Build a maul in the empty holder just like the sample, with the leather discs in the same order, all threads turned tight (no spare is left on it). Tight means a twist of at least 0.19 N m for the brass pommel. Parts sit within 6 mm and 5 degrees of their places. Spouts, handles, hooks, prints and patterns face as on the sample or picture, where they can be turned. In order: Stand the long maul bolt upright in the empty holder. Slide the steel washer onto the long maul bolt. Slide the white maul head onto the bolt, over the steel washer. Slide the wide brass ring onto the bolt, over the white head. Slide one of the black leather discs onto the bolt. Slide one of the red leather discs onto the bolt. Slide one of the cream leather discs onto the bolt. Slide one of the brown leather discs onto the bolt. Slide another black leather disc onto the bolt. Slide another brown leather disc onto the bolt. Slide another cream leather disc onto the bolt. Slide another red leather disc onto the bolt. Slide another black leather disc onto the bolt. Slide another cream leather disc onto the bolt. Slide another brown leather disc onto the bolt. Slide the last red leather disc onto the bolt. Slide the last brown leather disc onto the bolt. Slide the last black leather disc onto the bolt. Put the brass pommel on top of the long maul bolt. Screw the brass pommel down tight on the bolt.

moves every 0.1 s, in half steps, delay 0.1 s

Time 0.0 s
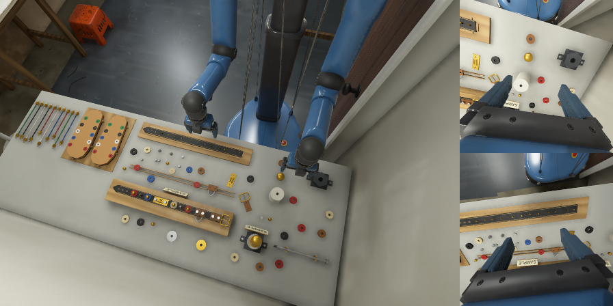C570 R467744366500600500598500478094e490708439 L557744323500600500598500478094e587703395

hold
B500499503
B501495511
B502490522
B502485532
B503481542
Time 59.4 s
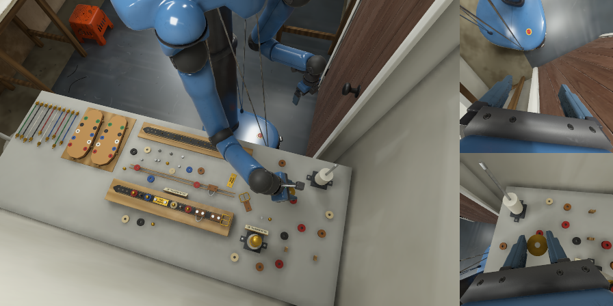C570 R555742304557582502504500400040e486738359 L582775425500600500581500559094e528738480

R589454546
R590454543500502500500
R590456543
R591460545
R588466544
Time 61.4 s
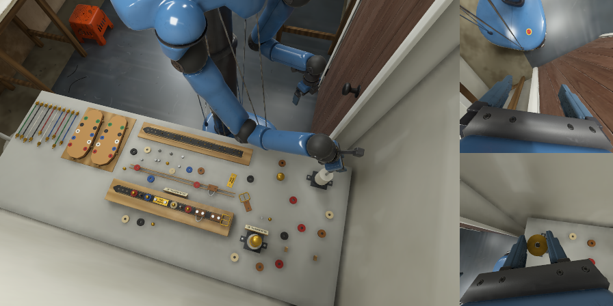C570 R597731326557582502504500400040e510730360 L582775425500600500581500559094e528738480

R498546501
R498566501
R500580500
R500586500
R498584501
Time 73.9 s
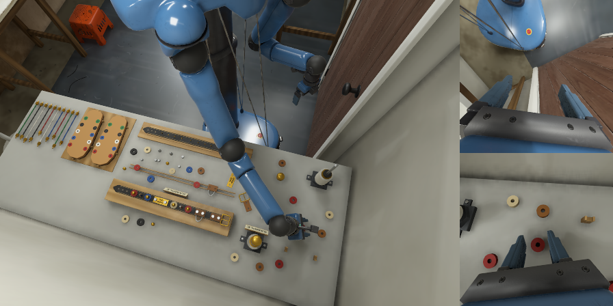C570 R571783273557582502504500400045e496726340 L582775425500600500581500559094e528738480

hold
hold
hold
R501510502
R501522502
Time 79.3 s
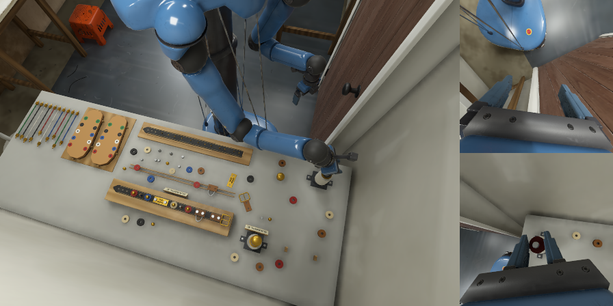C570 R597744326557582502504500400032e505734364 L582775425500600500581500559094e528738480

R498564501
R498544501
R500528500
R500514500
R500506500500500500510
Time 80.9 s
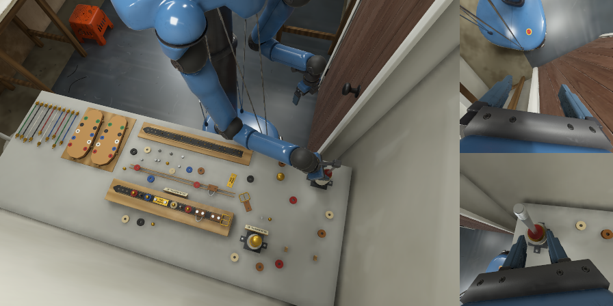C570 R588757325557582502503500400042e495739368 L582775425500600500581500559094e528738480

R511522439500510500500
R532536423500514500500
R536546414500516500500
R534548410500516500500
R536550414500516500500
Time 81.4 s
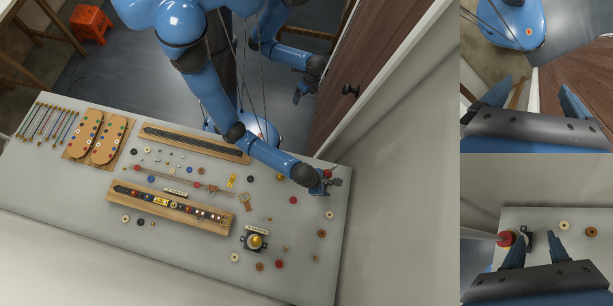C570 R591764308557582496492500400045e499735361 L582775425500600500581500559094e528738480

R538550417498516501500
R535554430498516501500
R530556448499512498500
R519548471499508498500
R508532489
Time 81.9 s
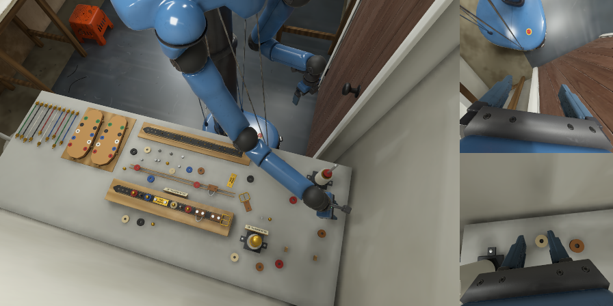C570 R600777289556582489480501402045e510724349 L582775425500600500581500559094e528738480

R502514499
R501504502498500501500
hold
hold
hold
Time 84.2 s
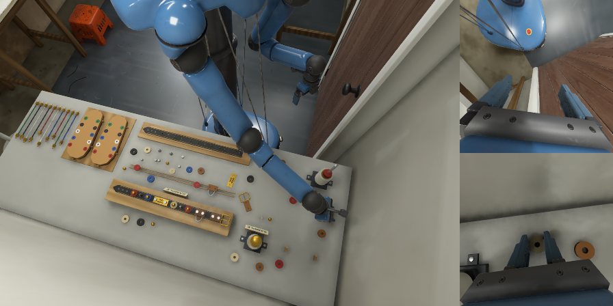C570 R602789287556582487478500403031e512722347 L582775425500600500581500559094e528738480

R500452509500496500500
R498430519502494499500
R496416529502492499500
R496410538500492500500
R497408544500492500500
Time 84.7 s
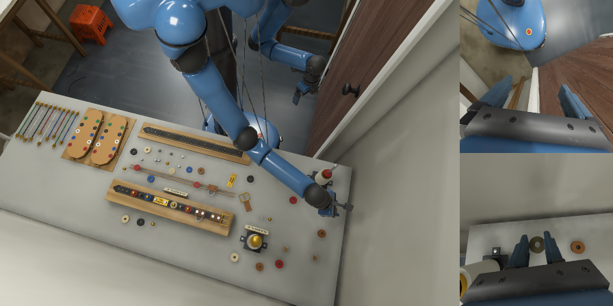C570 R601772291557582490482500402031e509726351 L582775425500600500581500559094e528738480

R497410548500490500500
R497410548500490500500
R497410548503490501500
R496410551503490501500
R497412553500488500500
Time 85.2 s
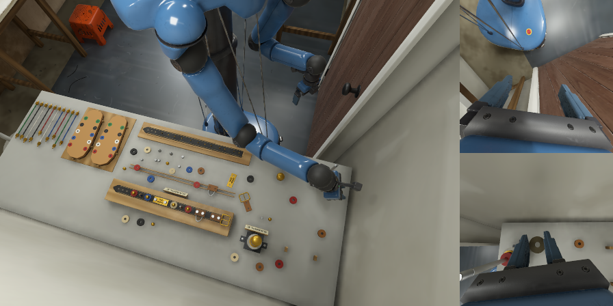C570 R600747304557582495490500400031e508728355 L582775425500600500581500559094e528738480

R495416558500488500500
R493420563500488500500
R493434563502490499500
R493452559503490501500
R493484546501492502500
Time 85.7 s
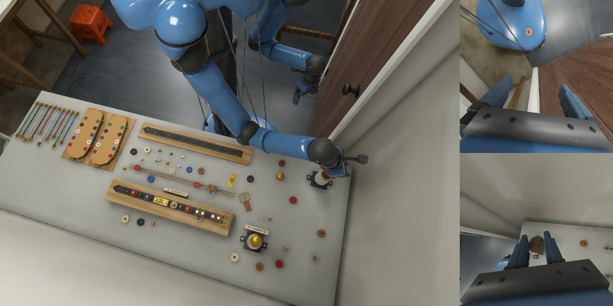C570 R597726320558581500500500400031e512727357 L582775425500600500581500559094e528738480

R495512527500494500500
R497524512
R500522504500498500500
R500512500
R500504500
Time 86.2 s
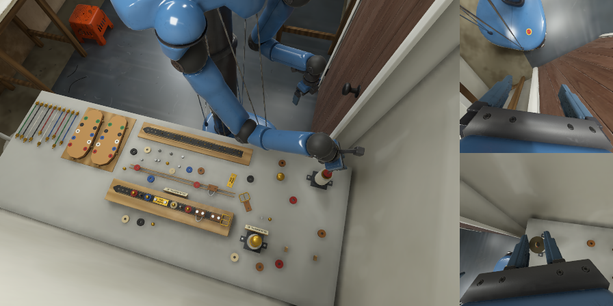C570 R596729326557582503504500400031e510730360 L582775425500600500581500559094e528738480

hold
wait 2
R499500498
R499502498
R500504500
R500508500
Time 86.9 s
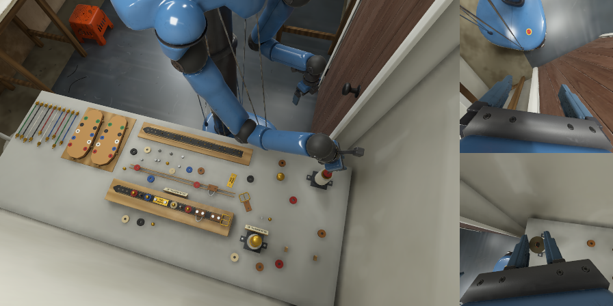C570 R596730326557582503504500400031e510730360 L582775425500600500581500559094e528738480

R500518500
R500530500
R500554500
R500578500
R500588500
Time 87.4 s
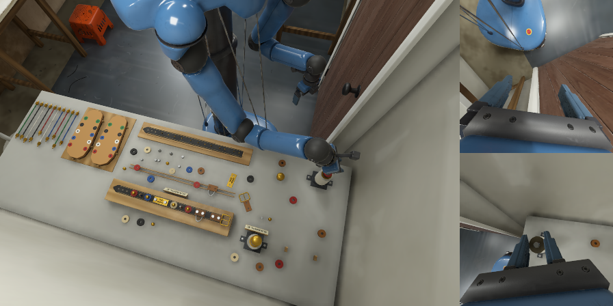C570 R597740326557582503504500400031e507732362 L582775425500600500581500559094e528738480

R498584501
R498562501
R500538500
R500520500
R500510500500500500511
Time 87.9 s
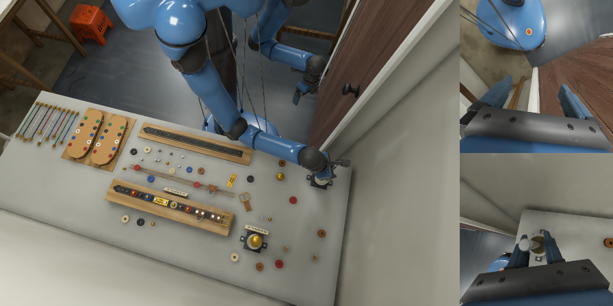C570 R597757326557582503504500400031e501736366 L582775425500600500581500559094e528738480

hold
hold
hold
hold
hold
R489494501
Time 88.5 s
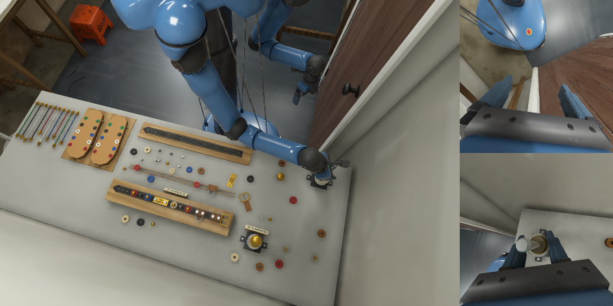C570 R597758326557582503504500400042e501736367 L582775425500600500581500559094e528738480

R473490500
R454484498500502500503
R445482491500504500500
R455492471501510497500
R472508447499516494500
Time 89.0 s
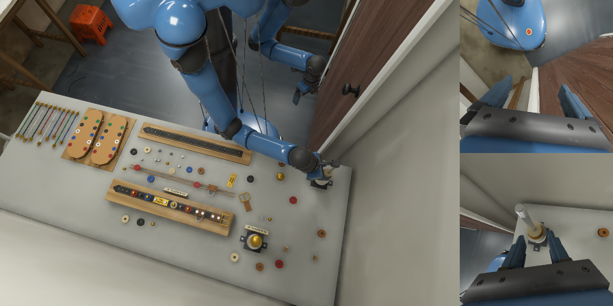C570 R587754324558581501502500400045e496739368 L582775425500600500581500559094e528738480

R495526425499520494500
R512538410499522494500
R516542404498524492500
R512542401497524490500
R510540400497524490500
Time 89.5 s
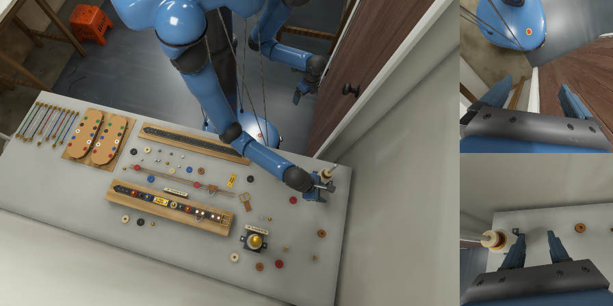C570 R587763301562577489482500402045e495738363 L582775425500600500581500559094e528738480

R507538399496524491500
R509536398496526491500
R510536400497526493500
R509542413495522494500
R509548431495518494500
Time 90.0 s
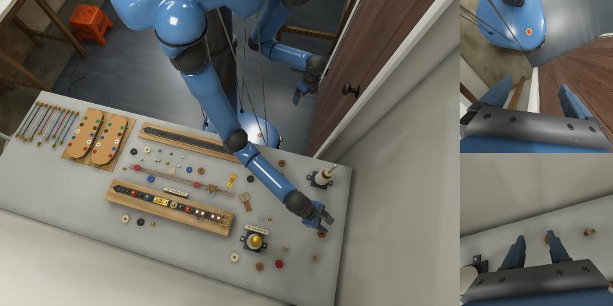C570 R590774274564572472460500408045e500731352 L582775425500600500581500559094e528738480

R505542460497512495500
R501528484499506498500
R501514497
R501504502498502501500
hold
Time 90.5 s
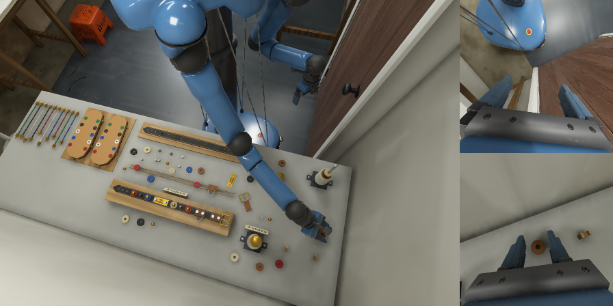C570 R591782266563570467453500412045e503726346 L582775425500600500581500559094e528738480

hold
hold
R500510500
R499522503
R499526503500498500500
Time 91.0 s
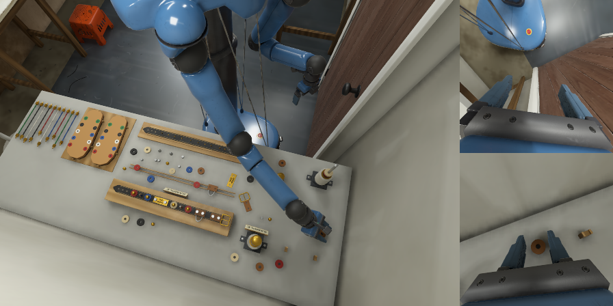C570 R591784266563570466453500412045e503726346 L582775425500600500581500559094e528738480

R499524503
R500514500
R500506500
hold
hold
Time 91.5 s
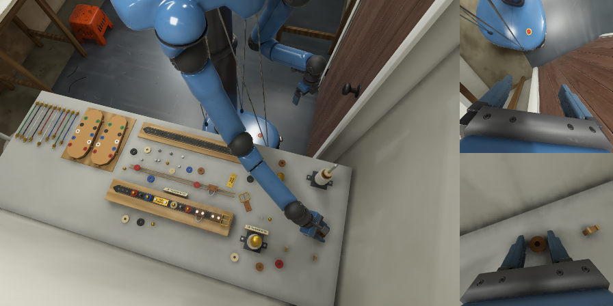C570 R591789267563570467454500411045e504725345 L582775425500600500581500559094e528738480

R500500500499500498478
hold
hold
hold
hold
hold
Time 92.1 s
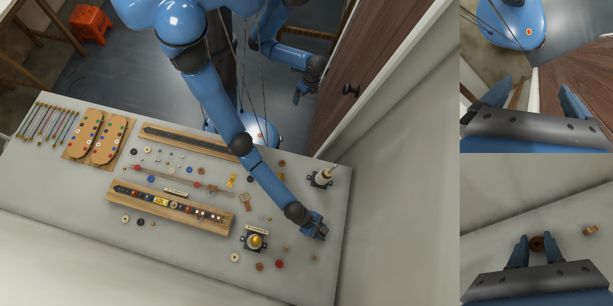C570 R591789267564569466454500411032e504726345 L582775425500600500581500559094e528738480

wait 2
R501486502
R500468504500498500500
R502446519500492500500
R504428536500486500500
R505416553500482500500
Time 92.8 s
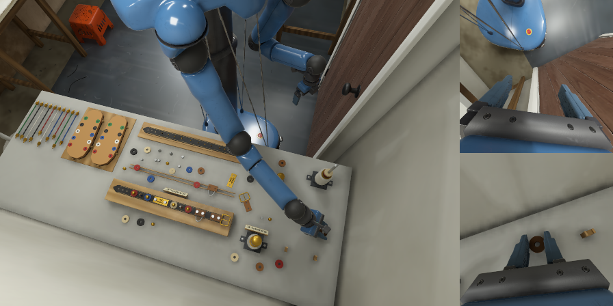C570 R591782269565569468456500410031e502728348 L582775425500600500581500559094e528738480

R508414567503480501500
R510418575503480501500
R510420580500480500500
R509418578500480500500
R509418578502480499500
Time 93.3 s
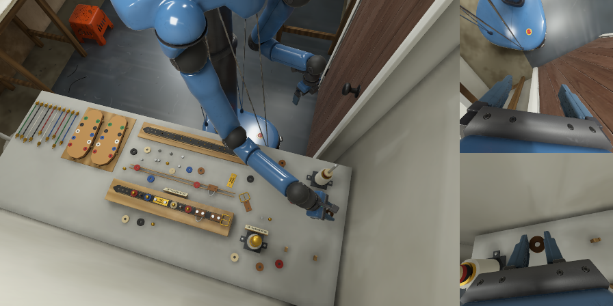C570 R593759287569570480472500404031e498734356 L582775425500600500581500559094e528738480

R509418578502480499500
R509418578502480499500
R510418580500480500500
R510420580500480500500
R510428577503482501500
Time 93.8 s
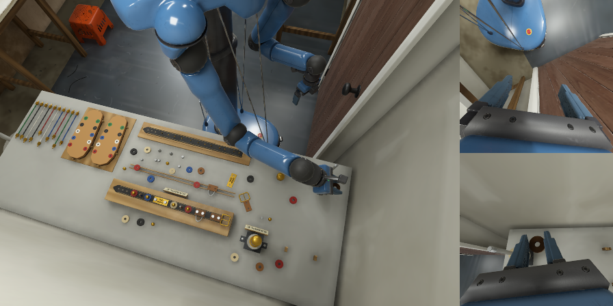C570 R594737308572569492489500401031e500734360 L582775425500600500581500559094e528738480

R511440573503484501500
R508472558500486500500
R506502539500490500500
R503518521502494499500
R501520506
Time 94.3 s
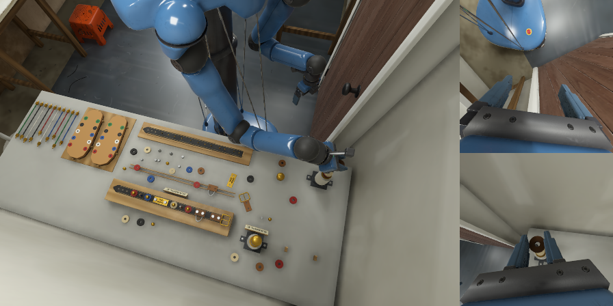C570 R596726325571570502503500400031e503734362 L582775425500600500581500559094e528738480

R500514500
hold
hold
R500500500
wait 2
R500502500498500501500
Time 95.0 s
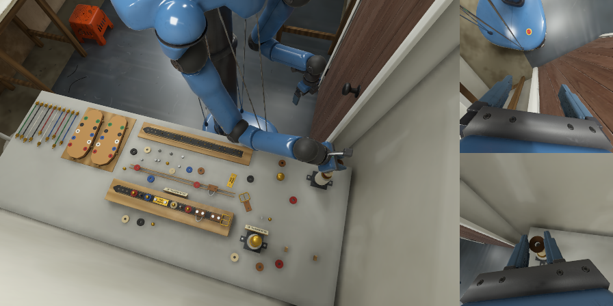C570 R596729326572570503504501400031e502735363 L582775425500600500581500559094e528738480

R499504498
R500506500
R500508500499500498500
R500516500
R498528501
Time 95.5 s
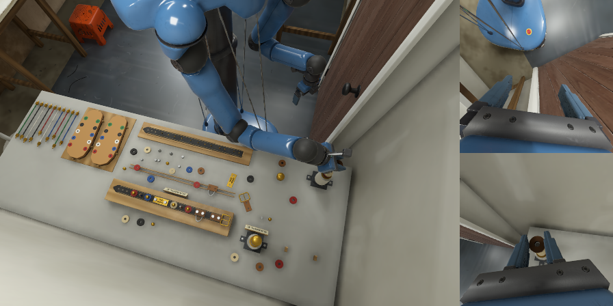C570 R596731326572569502504500400031e502735364 L582775425500600500581500559094e528738480

R498550501
R500572500
R500580500
R500578500
R498560501
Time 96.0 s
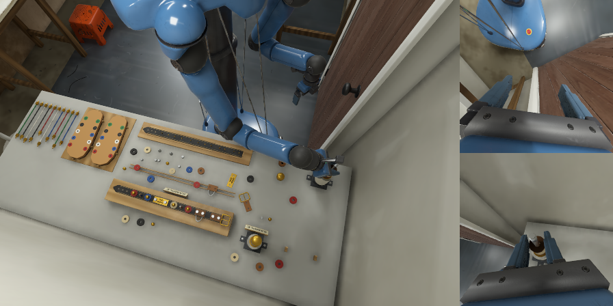C570 R596748326572569503504500400031e496738368 L582775425500600500581500559094e528738480

R498536501
R500518500
R500508500500500500510
hold
hold
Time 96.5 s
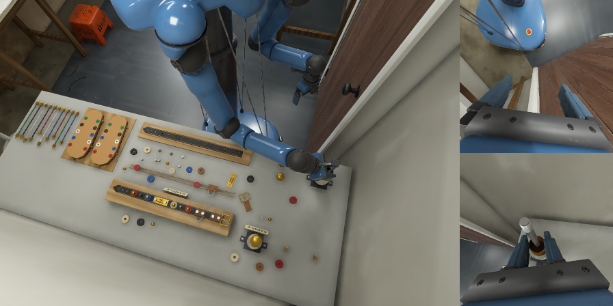C570 R596755326572569503504500400031e493740370 L582775425500600500581500559094e528738480

hold
hold
hold
R488494499
R472488498
R451484499501498502503
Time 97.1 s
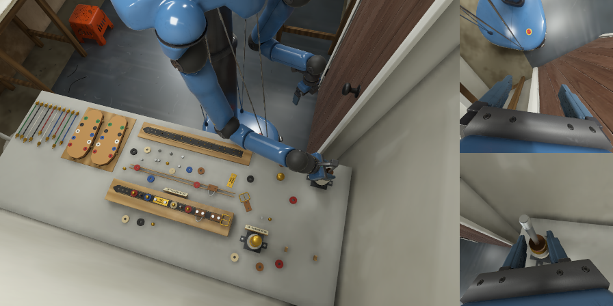C570 R594755325572569502504500400041e493740370 L582775425500600500581500559094e528738480

R430484503499496503500
R410496503500494504500
R398516505500490509500
R397534507500488509500
R397544507500488509500
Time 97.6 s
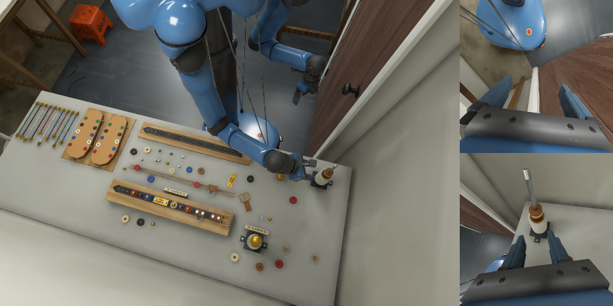C570 R572755326568573506510499400044e482743374 L582775425500600500581500559094e528738480

R397548507500490509500
R398548509500490509500
R398546509500488509500
R397544507500488509500
R394540506498488510500
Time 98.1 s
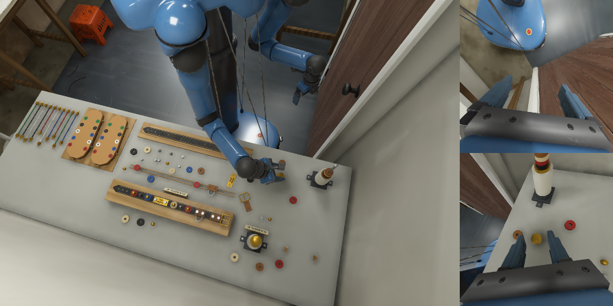C570 R544767327562578513520500402044e470746385 L582775425500600500581500559094e528738480

R396540506497488508500
R408546507499490507500
R425552505499492507500
R455546504499494507500
R481534502
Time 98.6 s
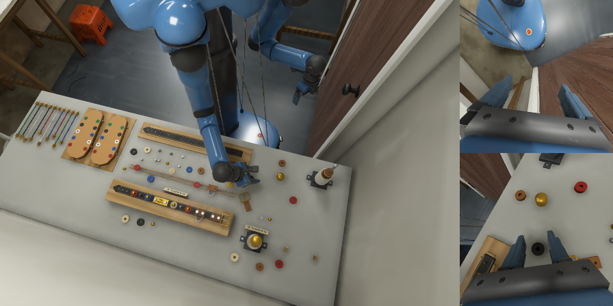C570 R519779329556581516528500404044e466746394 L582775425500600500581500559094e528738480

R494518501
R497506499
hold
hold
hold
R502510499
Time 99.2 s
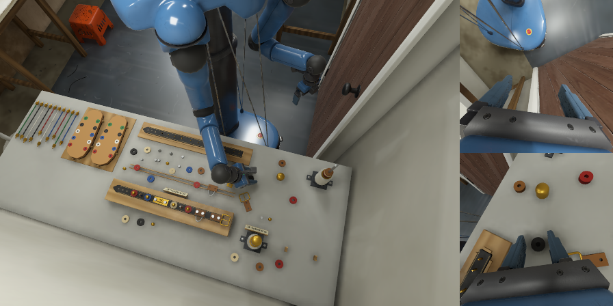C570 R518783329555582517529500404044e466746395 L582775425500600500581500559094e528738480

R500522500500498500500
R501526502
R500524500499500498500
R500516500
R498508501
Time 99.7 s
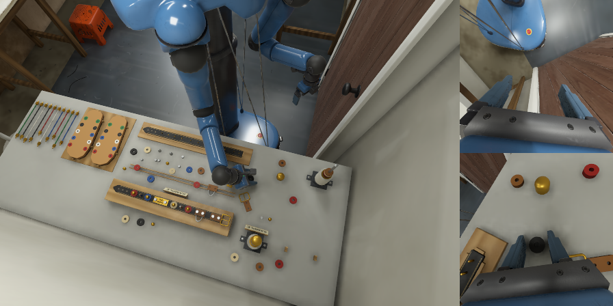C570 R518788329555582517530500405044e465746396 L582775425500600500581500559094e528738480

R500502500
hold
R500500500500500500478
hold
hold
hold
